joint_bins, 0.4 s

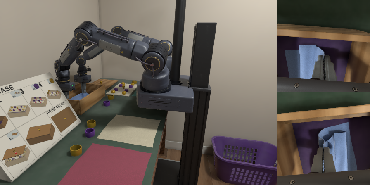R joints -4 75 10 57 -36 57 -61, 617 -81 51, 0 0 -100, -100 0 0, 2. L joints -1 72 7 59 -33 55 -66, 618 121 51, 0 0 -100, 100 0 0, 2. Torso joints 584. Base. Camera -65 1034 464, 22 -92 -32, -97 -24 2

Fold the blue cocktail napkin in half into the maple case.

125 103 128 160 129 124 138 0 124 103 127 160 129 124 138 0 128 128 128 128
